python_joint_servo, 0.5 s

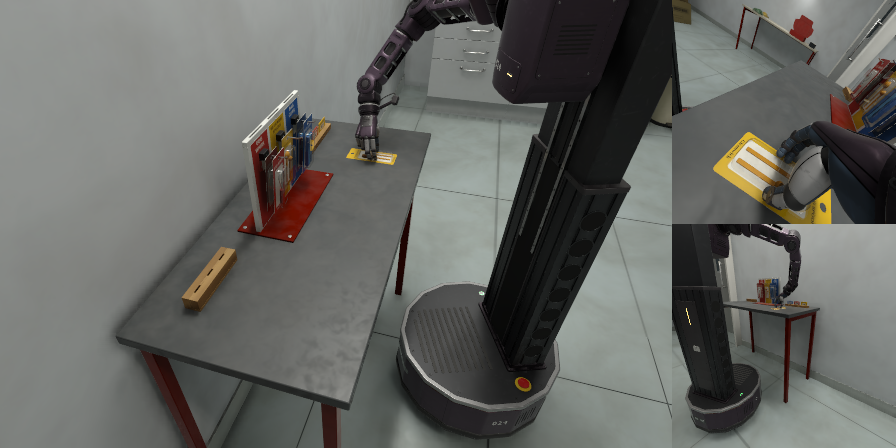R joints 58 69 -111 83 145 -39 -96, 332 -308 795, -19 8 -98, 37 93 0, 37, tips 13 13 104, 20 62 105, 5 63 105, -8 34 53, -18 33 49. Torso joints 740. Base. Camera 534 864 1459, -5 -78 -62, -100 7 -1
arm.servo_j([1.021, 1.209, -1.932, 1.446, 2.536, -0.672, -1.677])
arm.gripper.move(0.037)
arm.move_thumb(0.013, 0.013, 0.104)
arm.move_index(0.020, 0.062, 0.105)
arm.move_middle(0.005, 0.063, 0.105)
arm.move_ring(-0.008, 0.034, 0.053)
arm.move_little(-0.018, 0.033, 0.049)
torso.move(0.740)
base.move(0.000, 0.000, 0.000)

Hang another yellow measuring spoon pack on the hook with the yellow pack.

arm.servo_j([1.261, 1.353, -1.996, 1.804, 2.132, -0.516, -1.284])
arm.gripper.move(0.022)
arm.move_thumb(0.013, 0.025, 0.103)
arm.move_index(0.020, 0.055, 0.104)
arm.move_middle(0.005, 0.057, 0.104)
arm.move_ring(-0.008, 0.034, 0.050)
arm.move_little(-0.017, 0.033, 0.046)
